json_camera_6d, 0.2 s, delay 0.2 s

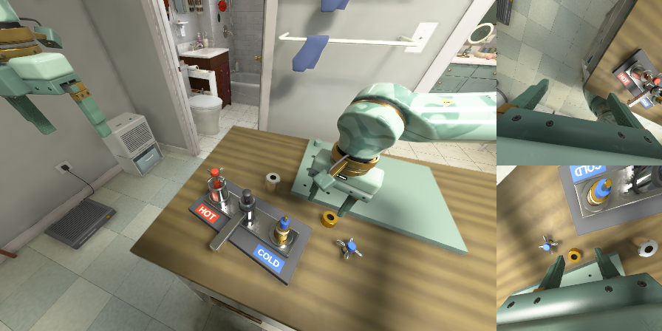R 180 86 379, 0 74 68, -79 -42 45, 56. L -339 -72 322, 0 73 68, 100 6 -6, 110. Base. Camera 441, 0 -73 -69
{"right": {"position": [0.180, 0.086, 0.379], "rotation": [-0.618, 0.530, -0.581, -0.786, -0.420, 0.453], "gripper": 0.056}, "left": {"position": [-0.339, -0.072, 0.322], "rotation": [0.083, -0.683, 0.726, 0.997, 0.056, -0.061], "gripper": 0.110}, "base": [0.000, 0.000, 0.000]}

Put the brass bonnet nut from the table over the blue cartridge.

{"right": {"position": [0.222, 0.118, 0.432], "rotation": [-0.376, 0.631, -0.679, -0.927, -0.253, 0.278], "gripper": 0.056}, "left": {"position": [-0.339, -0.072, 0.323], "rotation": [0.083, -0.683, 0.726, 0.997, 0.057, -0.060], "gripper": 0.110}, "base": [0.000, 0.000, 0.000]}
